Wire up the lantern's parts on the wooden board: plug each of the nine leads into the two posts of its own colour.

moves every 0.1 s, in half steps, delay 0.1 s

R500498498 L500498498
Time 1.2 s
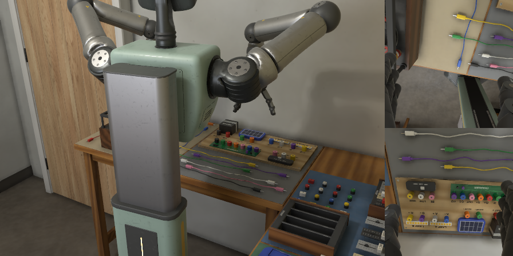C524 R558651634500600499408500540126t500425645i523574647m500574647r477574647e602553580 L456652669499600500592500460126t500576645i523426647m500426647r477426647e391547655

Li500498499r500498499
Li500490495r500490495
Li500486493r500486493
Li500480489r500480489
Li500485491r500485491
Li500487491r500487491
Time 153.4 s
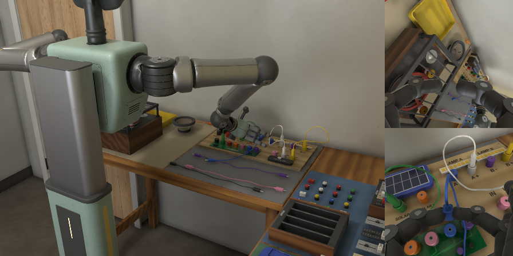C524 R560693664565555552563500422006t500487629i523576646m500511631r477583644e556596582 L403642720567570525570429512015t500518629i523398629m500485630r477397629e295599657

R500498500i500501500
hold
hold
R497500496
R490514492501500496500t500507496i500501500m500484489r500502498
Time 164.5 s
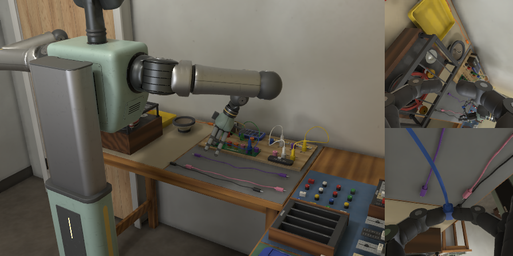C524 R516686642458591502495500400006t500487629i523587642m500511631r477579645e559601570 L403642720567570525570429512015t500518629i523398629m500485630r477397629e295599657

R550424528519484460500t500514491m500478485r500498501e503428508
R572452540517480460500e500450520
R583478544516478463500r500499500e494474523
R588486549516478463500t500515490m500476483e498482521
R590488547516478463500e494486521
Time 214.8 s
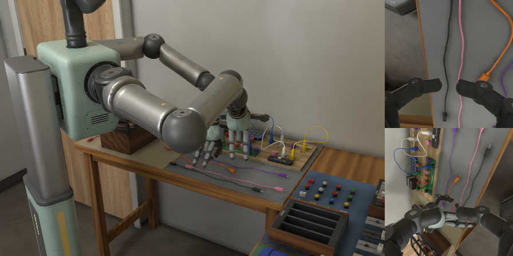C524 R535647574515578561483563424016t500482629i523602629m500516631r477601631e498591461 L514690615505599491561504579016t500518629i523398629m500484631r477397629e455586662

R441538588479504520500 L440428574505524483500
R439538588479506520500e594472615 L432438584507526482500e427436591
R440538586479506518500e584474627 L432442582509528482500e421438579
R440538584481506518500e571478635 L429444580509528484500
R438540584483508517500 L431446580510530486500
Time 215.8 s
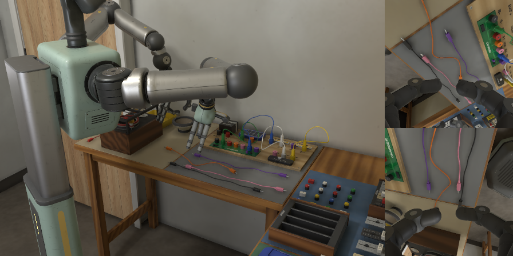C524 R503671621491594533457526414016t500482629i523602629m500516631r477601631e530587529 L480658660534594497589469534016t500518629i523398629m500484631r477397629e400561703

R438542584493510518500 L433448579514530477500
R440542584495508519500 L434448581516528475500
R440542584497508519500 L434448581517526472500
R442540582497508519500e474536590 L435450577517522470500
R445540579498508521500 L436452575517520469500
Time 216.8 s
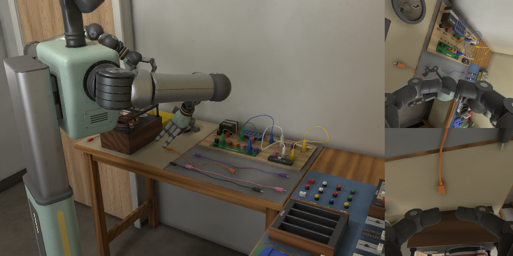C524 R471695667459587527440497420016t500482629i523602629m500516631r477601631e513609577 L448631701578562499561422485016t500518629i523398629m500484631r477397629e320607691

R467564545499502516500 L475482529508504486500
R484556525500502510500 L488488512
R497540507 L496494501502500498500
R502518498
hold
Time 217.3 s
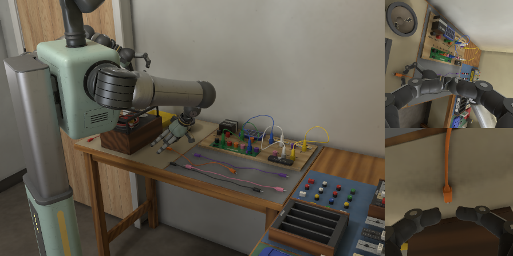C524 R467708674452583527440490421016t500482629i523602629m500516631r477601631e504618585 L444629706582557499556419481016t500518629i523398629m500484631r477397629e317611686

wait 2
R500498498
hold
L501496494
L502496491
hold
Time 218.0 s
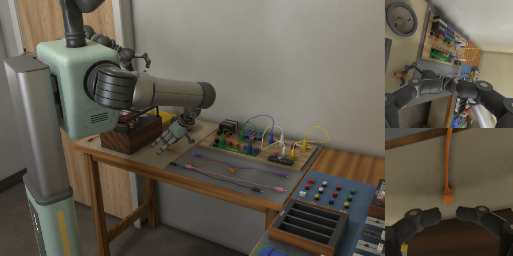C524 R467708674452584527440491421016t500482629i523602629m500516631r477601631e504618585 L445629705582557499556419481016t500518629i523398629m500484631r477397629e317611686

hold
hold
R499500496
R497504496
R497508496
R497510496500502500500
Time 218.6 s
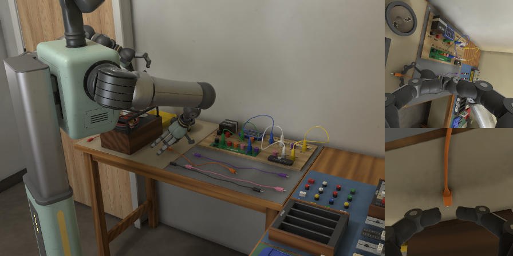C524 R466709674452584527440491421016t500482629i523602629m500516631r477601631e504618585 L445629705582557499556419481016t500518629i523398629m500484631r477397629e317611686

R497510494
R499510496
R500508498
R500508498
R499510496
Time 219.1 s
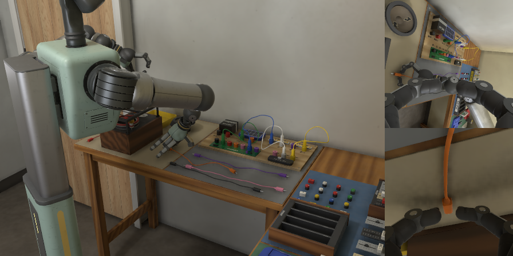C524 R466712674452584527439491421016t500482629i523602629m500516631r477601631e503620585 L445629705582557499556419481016t500518629i523398629m500484631r477397629e317611686

R499510496
R497510496
R500508498
R499498496
hold
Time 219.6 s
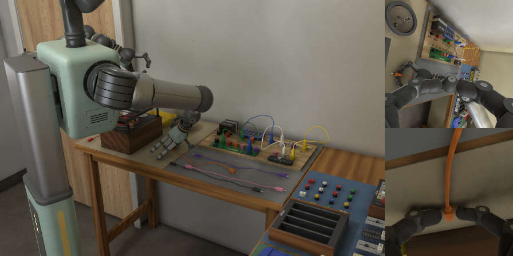C524 R466714674452584527439491421016t500482628i523602629m500516631r477601631e502621585 L445629705582557500556419481016t500518629i523398629m500484631r477397629e317611686

Rt500500502
Rt500500501
hold
Rt500500501
Rt500501501m500499500r500501499
R498500498t500504500m500495500
Rt500505500
R497502496m500495500r500502498
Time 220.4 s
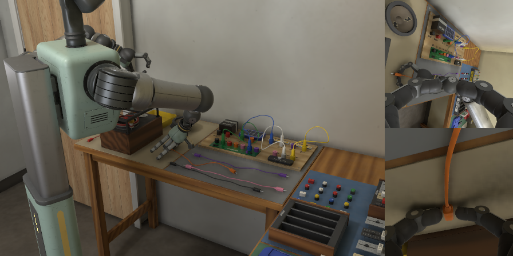C524 R466714674452584527439491421011t500484629i523602629m500513631r477600631e502621585 L445629705582557499556419481016t500518629i523398629m500484631r477397629e317611686

Rt500501500m500499500
Rt500503498i500498502m500492495r500501499
Rt500508494i500494505m500484489r500499501
Rt500514491m500477483r500496504
Ri500494505m500479485r500494505
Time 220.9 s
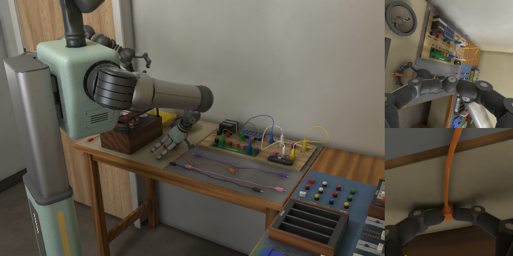C524 R466714674452584527439491421006t500486628i523601631m500510630r477599633e502621586 L445629705582557499556419481016t500518629i523398629m500484631r477397629e317611686

Rt500514491i500494505m500478485r500493505
Ri500494505r500493505
R500498498i500494505
R500484498i500494505r500495503
R500466498
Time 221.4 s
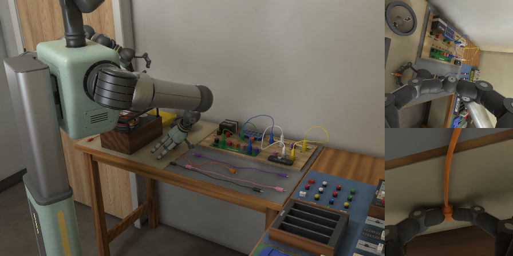C524 R466713674452584526439490421006t500486628i523599632m500510630r477590639e503620585 L445629705582557499556419481016t500518629i523398629m500484631r477397629e317611686

R508438499502498487500t500512493i500493505m500481488r500496503
R517418495499492472500t500508495i500492505m500486492r500494503
R538418495498488458500t500508496m500487493r500496502
R557436492495484452500i500494504r500499500
R574452491495478450500t500507496i500493504m500489494r500498501
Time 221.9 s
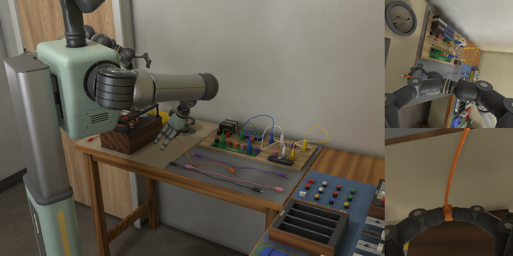C524 R473696673471593524444504417006t500486628i523588640m500510630r477582643e507603587 L445629705582557499556419481016t500518629i523398629m500484631r477397629e317611686

R586464490493474448500i500495503
R588470490493474450500i500498501
R590470490494472454500t500509495i500499500m500486492
R589472488492470455500t500506496m500489494r500499500
R589472488491470453500t500507496i500498501
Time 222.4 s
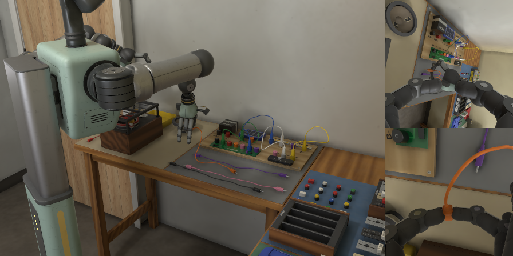C524 R497688671511598516472518406006t500486628i523582643m500510630r477581644e502588593 L445629705582557499556419481016t500518629i523398629m500484631r477397629e317611686

R586474490491472451500t500509495i500497501m500486492
R586478490491476449500t500507496m500488493r500498501
R582488491488480445500t500508495m500486492r500497501e470506524
R582498495489482441500t500510494i500498501m500484490r500498501e472540527
R577516500489484441500t500512493m500482488e468570526 Le500494502
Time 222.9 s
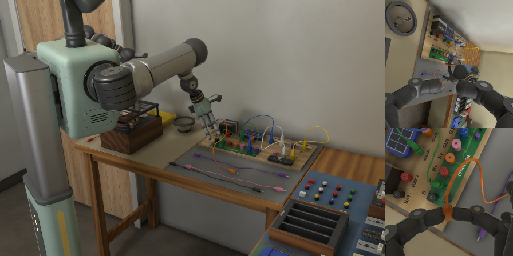C524 R522683669552584513503514401006t500486628i523579645m500510630r477578645e496586598 L445629705582557500556419481016t500518629i523398629m500484631r477397629e317611686

R576528504489488439500t500513492m500480486e462594527
R570536507491492451500t500514490m500478484e463602519
R566538506494496467500e473588507
R555532502499498482500e486564499
R536524499e499542492
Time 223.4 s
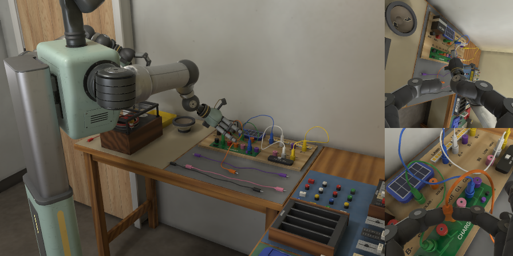C524 R543690671581557513515501401006t500487628i523577645m500510630r477578645e489607601 L445629705582557500556419481016t500518629i523398629m500484631r477397629e317611686

R520512496e501524494
Rt500512493m500481488r500499500e498512498
Rt500508495i500498501m500486492r500498501
R497500496500500500500t500506496m500489494
Ri500499500
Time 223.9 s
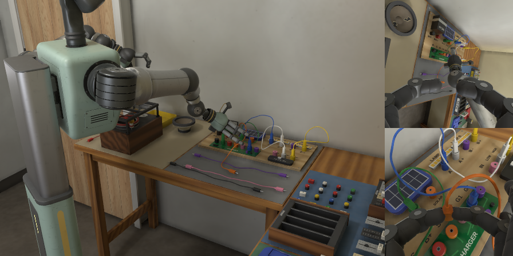C524 R546692672582555514516501401006t500486628i523577646m500510630r477577646e490610600 L445629705582557499556419481016t500518629i523398629m500484631r477397629e317611686

Rt500507496i500501499r500501499
R491510494500500498500t500509495m500486492
R480524491497500494500m500485491e478536504
R482526493497500494500e482542499
R493522495e487530498
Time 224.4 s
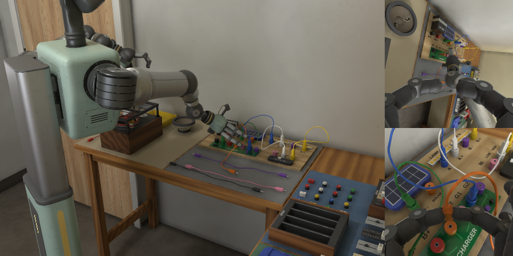C524 R544696671583554512516499401006t500486628i523577645m500510630r477577645e488615600 L445629705582557499556419481016t500518629i523398629m500484631r477397629e317611686

R499522496e493526495
R497528496t500510495m500483490e489530496
R499520496t500512493i500501500m500480487e489524498
Rt500514491m500477484
R497508496t500516489m500475481
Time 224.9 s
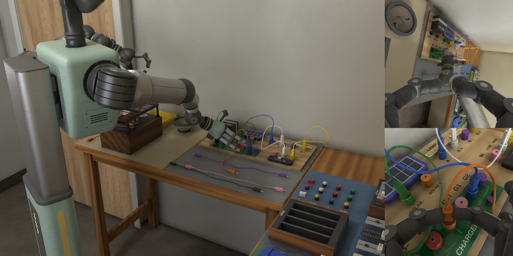C524 R544701671584553512515499401006t500486628i523578645m500510630r477577645e487619599 L445629705582557500556419481016t500518629i523398629m500484631r477397629e317611686

Rt500518488m500472479
Rt500519487m500471477
R499504496t500515490i500504498m500476482r500505498
R501502496t500507496i500514492m500489493r500516492
R503500495t500499500i500518489m500501499r500519489e501508496
R508498497t500497500i500517489m500504500r500515490e503510493
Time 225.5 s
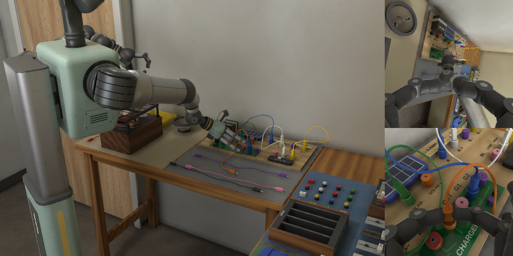C524 R544701671583554513515499401006t500487628i523586641m500511630r477587641e488619598 L445629705582557499556419481016t500518629i523398629m500484631r477397629e317610686

Rt500497501i500512491m500505501r500509493
Rt500497501i500508494m500504501r500508493
Rm500502500
Rm500499500
Rm500499500
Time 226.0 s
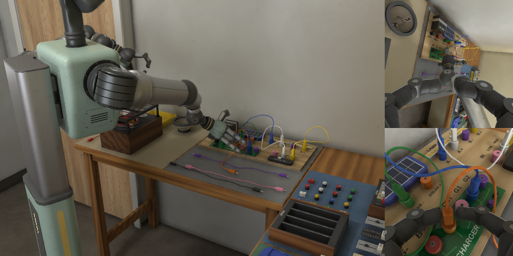C524 R545701671584553512515499401015t500483629i523602629m500516631r477602630e489620597 L445629705582557499556419481016t500518629i523398629m500484631r477397629e317610686

Rt500502500m500498500
R499500496t500505500m500495500
R499502496m500495500e496510499
R499504496t500499500m500495500e497514496
R497508494t500503498m500493497r500499501e497514496
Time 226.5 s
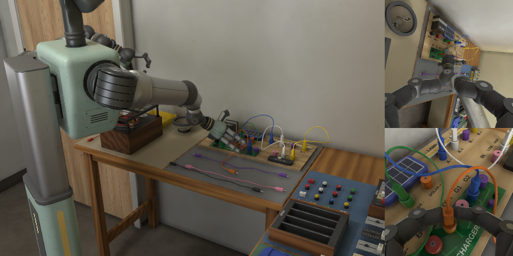C524 R545701671584553512515499401009t500485629i523603629m500512631r477603629e489621597 L445629705582557499556419481016t500518629i523398629m500484631r477397629e317611686

R497516492t500512493i500497503m500482488r500496504e493518497
R495522493t500519487i500494505m500473478r500494505e489522498
R493526493t500520486i500494505m500472476r500494505e487524498
R491530494i500494505m500472477r500494505e489524496
R492524491i500494505r500494505
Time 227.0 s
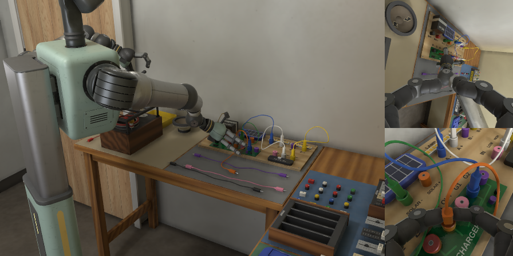C524 R545704671584553512515500401006t500486628i523597634m500510629r477596634e489624596 L445628705582557499555419481016t500518629i523398629m500484631r477397629e317611686

Ri500494505r500493505
R492522491i500494504r500494504
hold
R492520491t500519487m500472478r500497502
R495512495t500514491i500503498m500478485r500502499
R499502496t500504497i500509493m500493495r500509493
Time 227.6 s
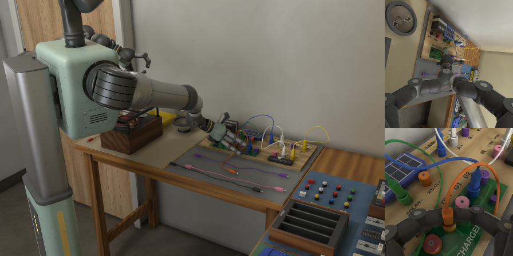C524 R545704671584553513515500401006t500486628i523589640m500510630r477589640e490623595 L445629705582557500556419481016t500518629i523398629m500484631r477397629e317610687

R499500496t500497501i500513490m500505501r500512490
R497498494t500496501i500509492m500507501
R486490492498500500500t500496501i500506495m500507501r500508493
R472476491499500506500t500497501m500504501
R453452490502498522500t500498501m500501501
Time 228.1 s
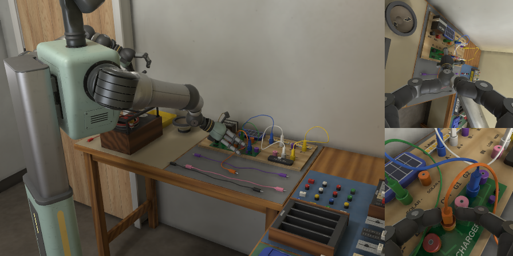C524 R544702671582555512514499401016t500483629i523602630m500516630r477597634e492622594 L445629705582557499556419481016t500518629i523398629m500484631r477397629e317611686

R441430486503496538500m500499500r500505495
R445414479504498546500
R454414470503502550500t500501500
R473422450503502548500e558436459
R487432429502504546500e569408443
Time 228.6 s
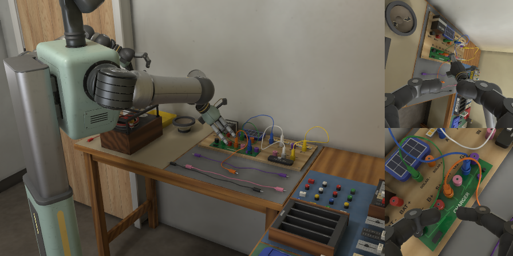C524 R530684666556581515514508401017t500482629i523603629m500516631r477598633e509609584 L445628705582557499555419481016t500518629i523398629m500484631r477397629e317611686

R502442410500506543500e571410422
R514450398497506541500e565420409
R519456391498508535500e555424401 Le500500502
R518456389501508528500e544416394
R518454385502510522500e532412388
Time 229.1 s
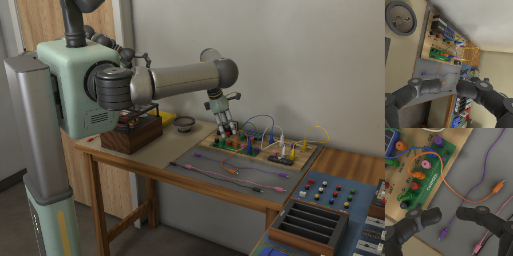C524 R531671641526596513505512401016t500482629i523603629m500516631r477598633e525586558 L445629705582557499556419481016t500518629i523398629m500484631r477397629e317611686

R518452385505510515500e521418382
R517454383510510510500e514442367
R515458383515508505500e508474352
R516460385520508500500
R516460387524508500500
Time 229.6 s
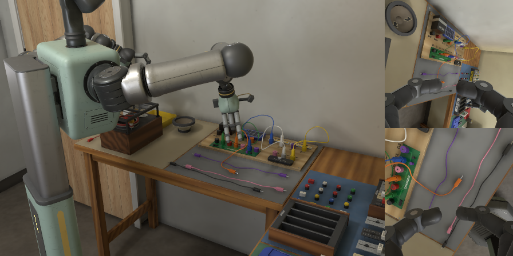C524 R536659610518596521496522403016t500482629i523603629m500516631r477598633e528574519 L445629705582557499556419481016t500518629i523398629m500484631r477397629e317611686

R514460390530506499500
R513462392534504498500
R513464394536504499500
R514464396539504501500
R513468404539502501500
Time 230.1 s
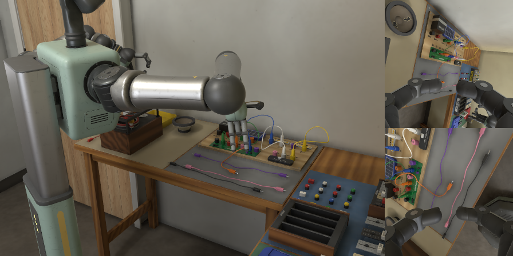C524 R539649582521585548492551414016t500482629i523603629m500516631r477598633e508587470 L445628705582557499556419481016t500518629i523398629m500484631r477397629e317611686

R512472412535500502500
R509478435525500502500
R507486458517500503500
R503492481
R501498494
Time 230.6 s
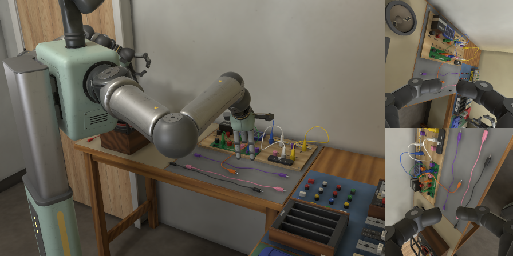C524 R542643565520571568490570429016t500482629i523603629m500516631r477598633e487596453 L445628705582557500556419481016t500518629i523398629m500484631r477397629e317610687

hold
hold
hold
B501496503
B503487510
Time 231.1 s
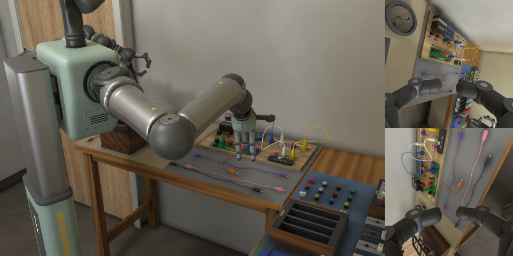C524 R542642565520571568490570429016t500482629i523603629m500516631r477598633e488596453 L445629705582557500556419481016t500518629i523398629m500484631r477397629e317610686

B505476518
B508465526
B511456533
B513448539
B514443542
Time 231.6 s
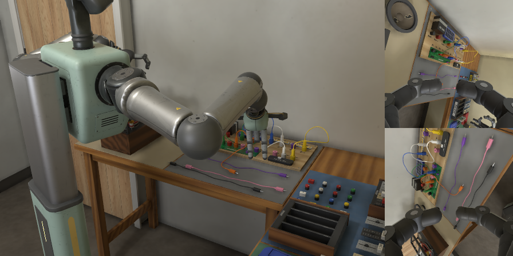C524 R555642567514571569497570429016t500482629i523603629m500516631r477598633e515596450 L445628697582557507557419486016t500518629i523398629m500484631r477397629e321610664

B516439546
B516438548
B516437549
B516437547
B516440545
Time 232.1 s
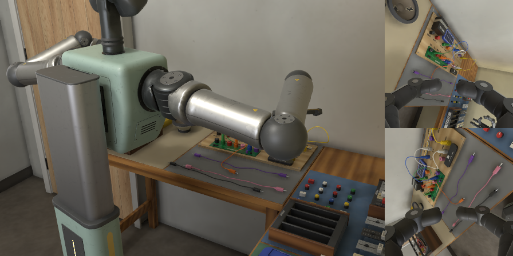C524 R580643573501571570509570429016t500482629i523603629m500516631r477598633e562596452 L449629683579557522559419496016t500518629i523398629m500484631r477397629e332610627

B514446541
B511454535
B509463528
B507472521
B504483514
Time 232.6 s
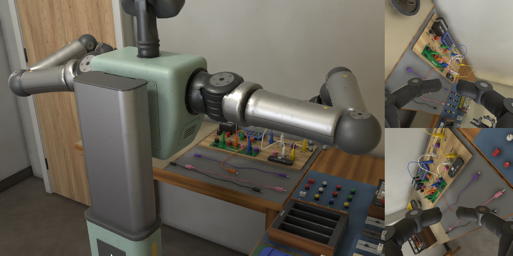C524 R599643581491571570519570431016t500482629i523603629m500516631r477598633e593596458 L454628672576557532559419504016t500518629i523398629m500484631r477397629e344611603

hold
hold
hold
hold
hold
